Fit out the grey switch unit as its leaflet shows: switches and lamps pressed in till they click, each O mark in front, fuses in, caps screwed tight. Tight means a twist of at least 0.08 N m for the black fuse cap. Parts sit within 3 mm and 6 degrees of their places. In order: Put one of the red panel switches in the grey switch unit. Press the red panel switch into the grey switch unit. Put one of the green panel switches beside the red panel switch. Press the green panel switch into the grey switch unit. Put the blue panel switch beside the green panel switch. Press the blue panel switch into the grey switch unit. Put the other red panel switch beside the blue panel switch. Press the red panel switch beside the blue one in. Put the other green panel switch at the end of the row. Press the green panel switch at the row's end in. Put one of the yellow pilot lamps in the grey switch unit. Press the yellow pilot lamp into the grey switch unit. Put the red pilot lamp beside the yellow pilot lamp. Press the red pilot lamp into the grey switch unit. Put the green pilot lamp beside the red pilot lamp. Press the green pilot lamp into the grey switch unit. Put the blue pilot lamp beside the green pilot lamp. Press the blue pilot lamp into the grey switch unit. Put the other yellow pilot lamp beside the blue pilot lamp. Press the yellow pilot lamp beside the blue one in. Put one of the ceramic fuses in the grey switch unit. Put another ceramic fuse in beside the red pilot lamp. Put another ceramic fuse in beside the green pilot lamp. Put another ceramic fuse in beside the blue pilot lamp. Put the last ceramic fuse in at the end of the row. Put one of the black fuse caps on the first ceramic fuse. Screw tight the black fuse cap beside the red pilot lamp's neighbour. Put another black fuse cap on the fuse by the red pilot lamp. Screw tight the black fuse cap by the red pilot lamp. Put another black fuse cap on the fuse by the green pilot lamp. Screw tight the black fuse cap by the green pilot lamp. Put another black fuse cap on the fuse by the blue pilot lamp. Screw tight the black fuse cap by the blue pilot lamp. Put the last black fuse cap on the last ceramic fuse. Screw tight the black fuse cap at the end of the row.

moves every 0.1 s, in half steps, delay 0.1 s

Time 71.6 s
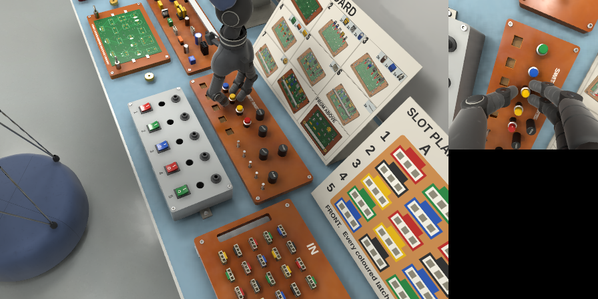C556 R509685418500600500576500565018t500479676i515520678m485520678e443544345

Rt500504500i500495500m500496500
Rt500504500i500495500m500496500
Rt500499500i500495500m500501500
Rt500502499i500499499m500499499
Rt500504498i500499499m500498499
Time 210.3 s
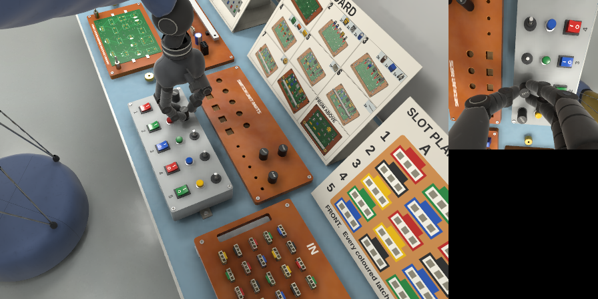C556 R481675400501600500406501466010t500483677i515514678m485515678e426542315

R494500500501600501500
R493500501500600500500
R494500502500600500500e510528491
R494500502500600500500
R494500502500600500500
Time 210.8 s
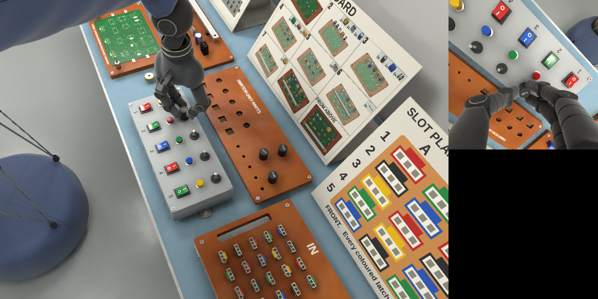C556 R481675399501600500416500554010t500482677i515514678m485514678e427548312

R494500502501600501500
R496500504501600501500e509528489
R496500504500600500500
R494500505500600500500
R494500505500600500500
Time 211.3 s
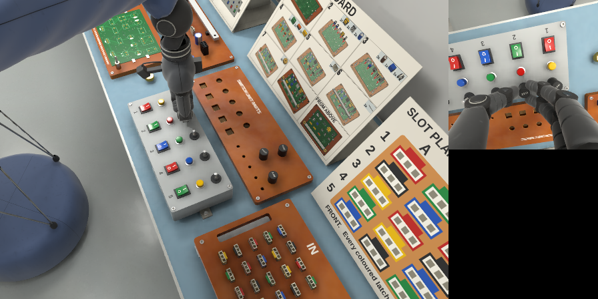C556 R480675399501600500492500600010t500482677i515513678m485514678e429552309

R496500504501600501500e507524493
R496500504501600501500
R496500504500600500500e507524493
R497500505500600500500
R497500505500594500500e501496504
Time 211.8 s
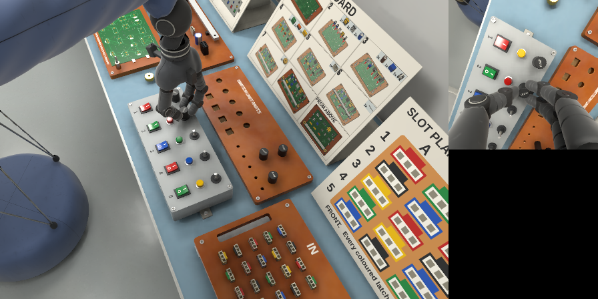C556 R480675399500600500574500567010t500482677i515513678m485514678e430556308

R497500505500584500500i500498499m500497499e498486507
R497498505500560500500t500504499i500499500m500498500
R498498504500528500500t500499500i500501500m500499500
Rt500498500i500501500m500501500
R497498503t500497500i500503500m500503500
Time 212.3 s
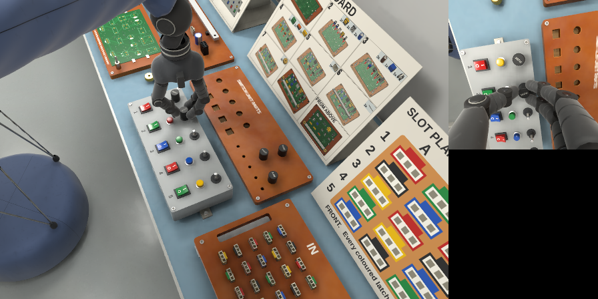C556 R480675399500600499598500520012t500480677i515514678m485515678e430555309

Rt500497500i500504500m500505500
Rt500495500i500508500m500508500
Rt500497500
Rm500504500
Rt500499500m500501500
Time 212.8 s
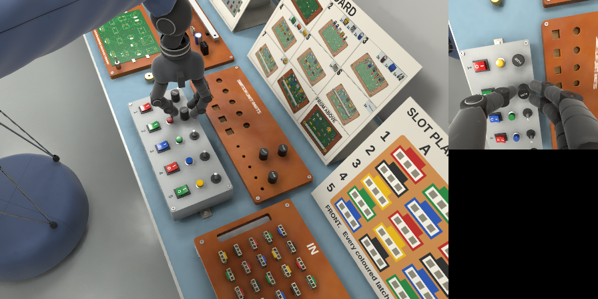C556 R480675400500600500598500520024t500476677i515521678m485523678e430555309

R496494498500480500500i500501500
R495492497500450500500
R496492498500424500500t500498500e488466511
R497494500500408500500t500499500e486454520
R497494500500402500500
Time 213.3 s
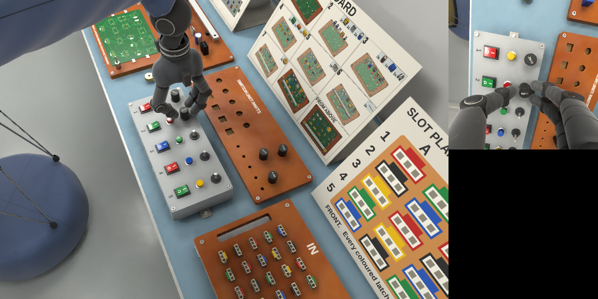C556 R480675399500600500581500558025t500476677i515523678m485523678e428551310

R499496499500402500500
R503496497501402499500
R501498499501402499500
R500496500500402500500
R500496503500402500500
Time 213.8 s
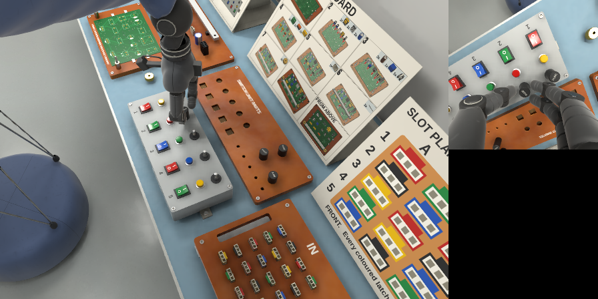C556 R480675399500600500504500600026t500475677i515523678m485523678e426544313

R500496503500406500500
R499496501501410499500e501496504
R499496501500410497500e504506499
R499498501499406499500
R500498503500402500500
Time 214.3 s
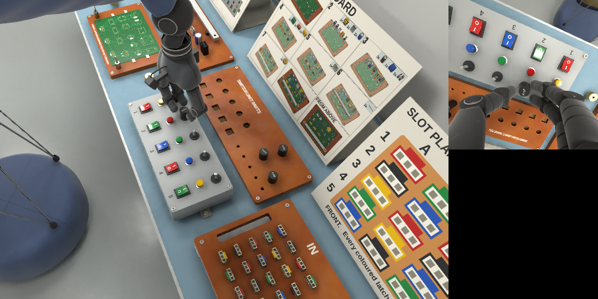C556 R481675399500600500421500561026t500475677i515523678m485523678e425539317

R498496504500402500500
R498496504501402499500
R497496503501402499500
R497496503500400500500
R497496503499400499500
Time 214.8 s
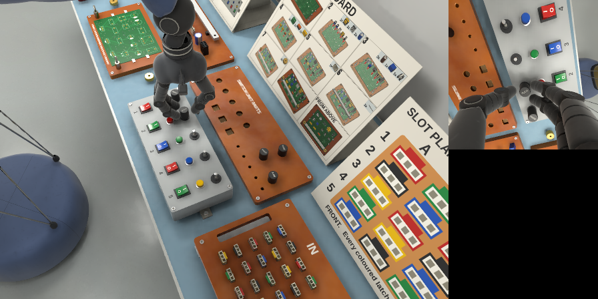C556 R481675400500600500401500483026t500475677i515523678m485523678e424534321

R497496503501402499500
R496496504501402499500
R496496501500400500500
R496496501500402500500t500502500i500499500m500498500e497486518
R496498504501408499500t500505500i500495500m500495500e506514489
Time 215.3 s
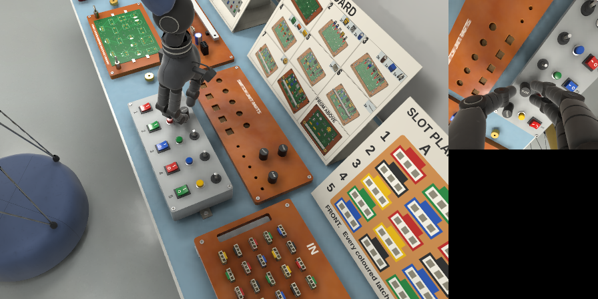C556 R481674400500600500454499411025t500475677i515523678m485523678e422527327

R494500502501416499500m500495500e510522484
R496502498500444500500t500505500i500495500m500495500
Rt500505500i500501500m500495500
R497496503500518500500t500505500i500502500m500495500
R499496501500554500500t500505500m500499500
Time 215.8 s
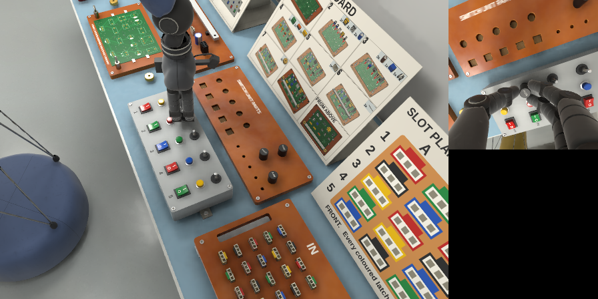C556 R480675401500600500497500400014t500483677i515519678m485517679e422528326

R500498500500578500500t500503498i500496499m500496498
R501498499499592499500t500506497i500492498m500494497
R501498499499598499500t500511495i500489497m500491496
R499496499500600500500i500492497
R499496499500600500500i500493498
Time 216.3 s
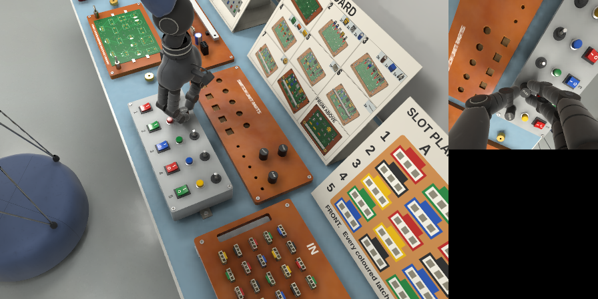C556 R481675400500600500431500428010t500484676i515517678m485515677e424532323

R499496499500598500500i500492498
R497496500500598500500m500493498
R496496498500596500500i500492497
R496496498499592501500
R494496500499590501500e506514495
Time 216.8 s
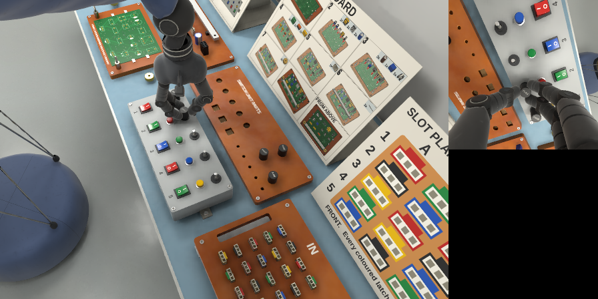C556 R481675399501600500400501510009t500484676i515516678m485515678e425539317

R494496500500592500500
R494496500500596500500
R494496500500598500500
R493496501500598500500
R493496501500598500500
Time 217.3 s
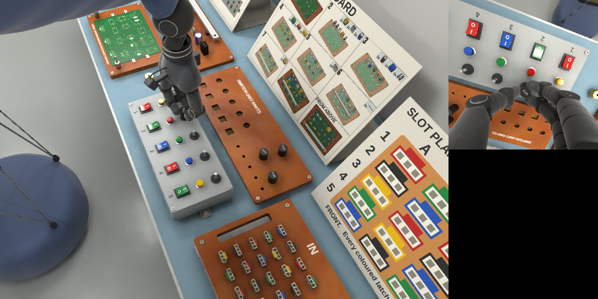C556 R481675399501600500444501583009t500484676i515516678m485514678e426543314

R491496502501600501500
R493496504500598500500
R493496504500598500500
R493496504500598500500
R494496505501600501500
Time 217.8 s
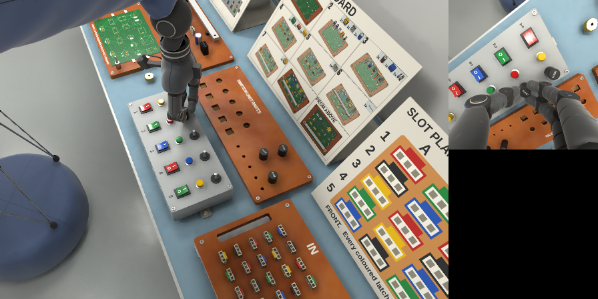C556 R480675398501600500532500595009t500484676i515516677m485514678e427548311

R494496505501598501500
R494496505500594500500e509526489
R495496507500590500500
R495498507500582500500i500494498m500495498
R497496505500554500500t500505498i500497499m500498499
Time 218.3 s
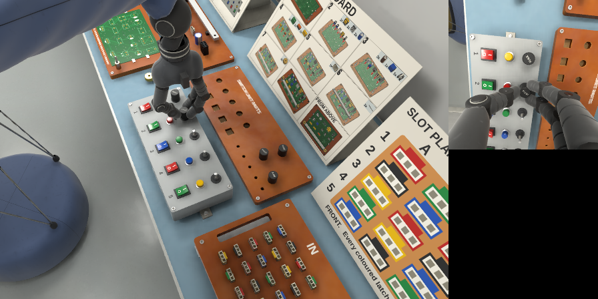C556 R479675399500600500593500537009t500484676i515516677m485514678e429553309

R497494505500524500500t500499500i500501500m500501500
Rt500498500i500502500m500501500
Rt500497500i500503500m500502500
Rt500496500i500504500m500504500
Rt500494500i500505500m500507500
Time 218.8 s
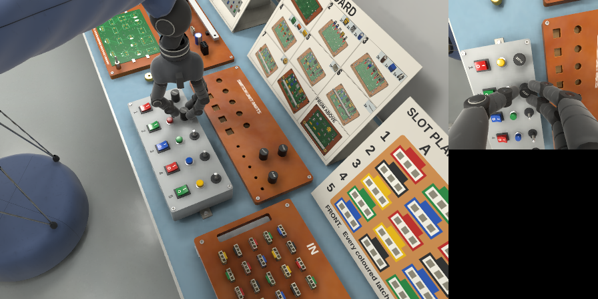C556 R479675399500600500598500519015t500481677i515519678m485517678e429553309

Ri500503500m500507500
Rm500506500
R497496500500478500500i500501500m500502500
R499494499500448500500
R497494497501424499500t500498500m500499500e493480507
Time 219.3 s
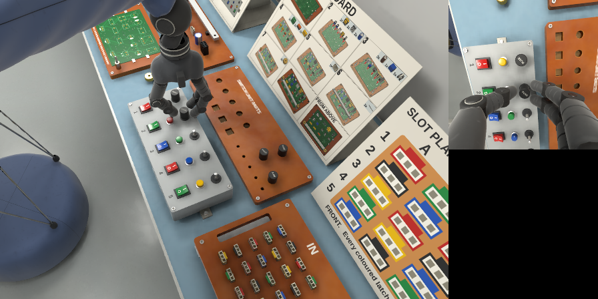C556 R479675399500600500593500537025t500476676i515523678m485524678e429552310

R499496499501410499500
R499496499500406500500t500499500
R500496500500404500500
R500496500501402499500
R500498500501402499500
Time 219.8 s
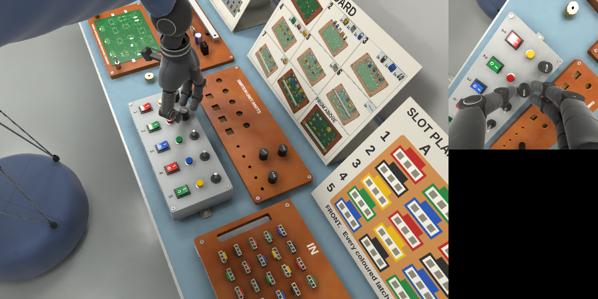C556 R480675399500600500540500592026t500475676i515523678m485523678e427546312

R500496500499404499500
R500496500499404499500
R500496503500404500500e498488510
R500496500500404500500
R501496501501402499500
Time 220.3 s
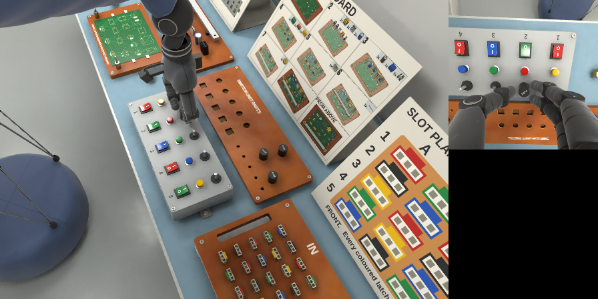C556 R481675399500600500446500584026t500475676i515523678m485523678e425540316

R500496503501402499500
R497498503500404500500
R498496504499404499500
R498496504500400497500
R497496503501400499500
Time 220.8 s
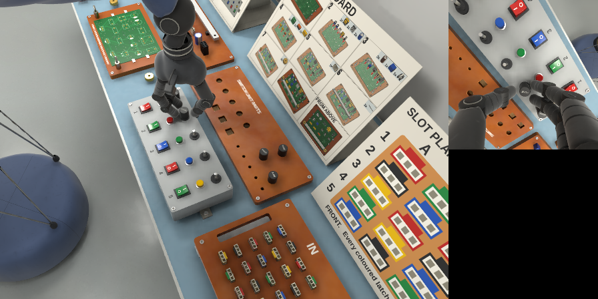C556 R481675400500600500402500519026t500475676i515523678m485523678e424535320

R497496503500400500500
R497496503500398500500
R496498504500404500500
R497500503501416499500
R497500500501440499500t500504500i500496500m500495500
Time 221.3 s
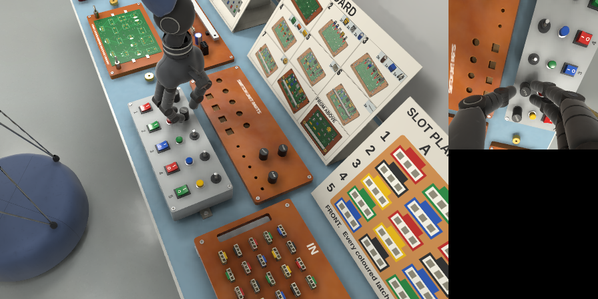C556 R481675400500600500425500434026t500475676i515523678m485523678e422528326

R497498500500472500500
Rt500504500i500496500m500495500
Rt500504500i500496500m500495500
Rt500504500i500496500m500495500
Rt500504500i500496500m500499500
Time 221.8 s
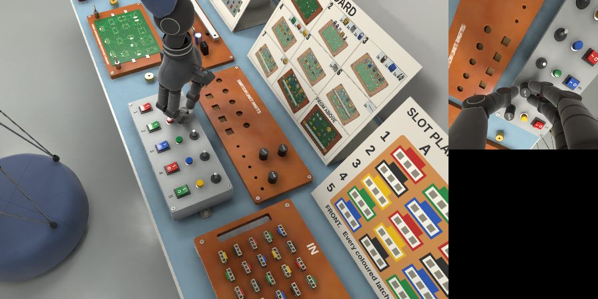C556 R481675400500600500439500421015t500481676i515518678m485518678e422526328

Rt500504500i500501500
Rt500503499i500497499m500496499
Rt500510496i500491497m500489496
Rt500516492i500485494m500484493
R497498500501516499500t500517492i500485494m500484494
R499496501500544500500t500518492i500485494m500485494
R499496499500572500500
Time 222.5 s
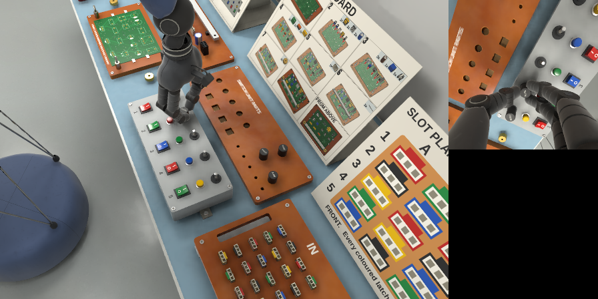C556 R481676400500600500432500427008t500484675i515515677m485514677e422527327

R499496499500590500500t500519491i500484494m500485494
R499496499500598500500m500484494
R497496500500602500500
R496496498499602501500
R496496498499598501500
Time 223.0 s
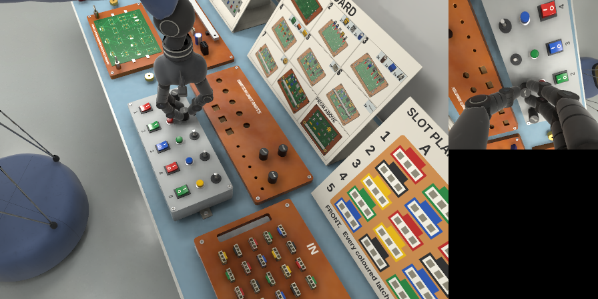C556 R481676400500600500400500504007t500484676i515515677m485513677e424533322

R494496500500598500500
R494496500500598500500
R494496500500596500500
R493496501499596501500
R493496501500598500500
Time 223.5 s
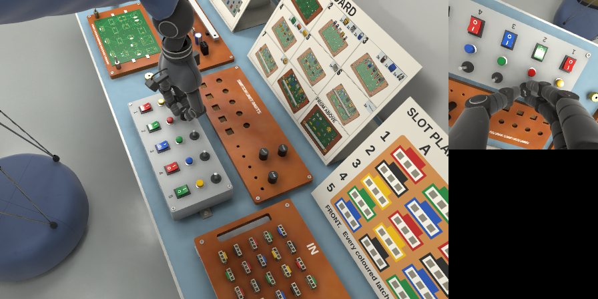C556 R481676399500600500441500580007t500484676i515515677m485513678e425539317

R494496502500598500500
R494496502500596500500e511532482
R493496504500596500500e514546477
R493496504500598500500e513544478
R494496505501598501500
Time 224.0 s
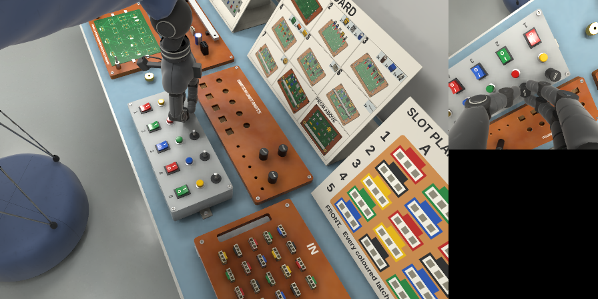C556 R480676399501600500526500596007t500484676i515514677m485513678e427547312

R494496505501596501500
R494496505500596500500
R496496504500594500500
R497496503500586500500t500521490i500491495m500482492
R499496501500568500500t500513495i500496498m500488496
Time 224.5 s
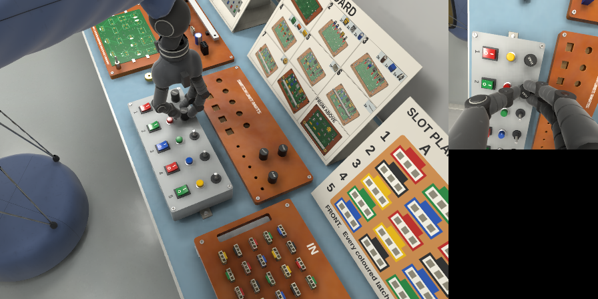C556 R479676399500600500591500542007t500484676i515509676m485517679e428552309

R499494501500536500500t500502499i500501500m500497499
Rt500498500i500504501m500499500
Rt500497500i500506501m500500499
Rt500496500i500506501m500501499
Rt500494500i500511501m500505499
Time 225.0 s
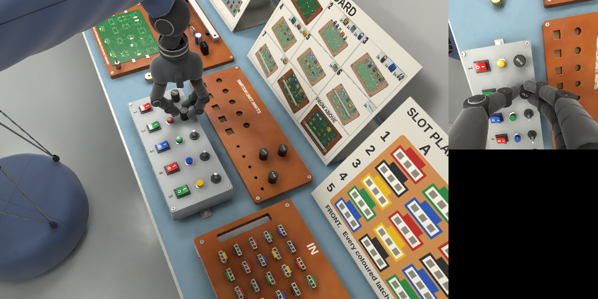C556 R479675400500600500598500520011t500481676i515510676m485520679e429553309

Ri500513502
Ri500513502
R497496500t500498501i500505501m500501500
R497492500t500497501
R497482500i500498500m500499500
